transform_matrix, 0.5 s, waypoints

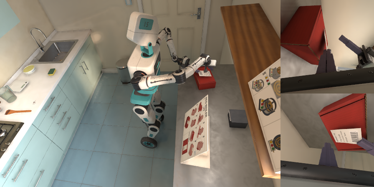R 574 198 159, 29 49 -82, -95 24 -20, 0. L 458 210 105, 88 -44 -17, 22 8 97, 0. Base. Camera 495 -1097 1279, -31 60 -73, 94 29 -17
right matrix: -0.100 -0.951 0.292 0.574 -0.839 0.239 0.490 0.198 -0.536 -0.196 -0.821 0.159; gripper: 0.000
left matrix: 0.415 0.223 0.882 0.458 0.894 0.080 -0.441 0.210 -0.169 0.972 -0.166 0.105; gripper: 0.000
base: 0.000 0.000 0.000

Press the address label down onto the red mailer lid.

right matrix: -0.100 -0.951 0.291 0.575 -0.839 0.238 0.490 0.194 -0.535 -0.195 -0.822 0.159
left matrix: 0.414 0.223 0.883 0.457 0.895 0.079 -0.439 0.208 -0.167 0.972 -0.167 0.112
